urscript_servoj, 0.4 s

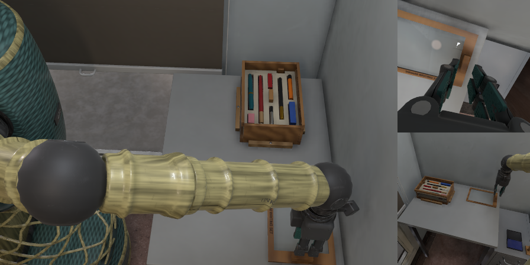R joints 137 31 21 91 -44 -60 26, 810 -346 87, 0 0 -100, -8 -100 0, 28. Torso joints 481. Camera 591 -820 1074, -2 62 -78, 100 1 -1
servoj([2.3934, 0.5404, 0.3690, 1.5801, -0.7628, -1.0454, 0.4477])
rq_move(190)
set_torso([0.481])

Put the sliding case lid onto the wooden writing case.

servoj([2.3676, 0.5477, 0.3700, 1.5827, -0.7831, -1.0228, 0.4467])
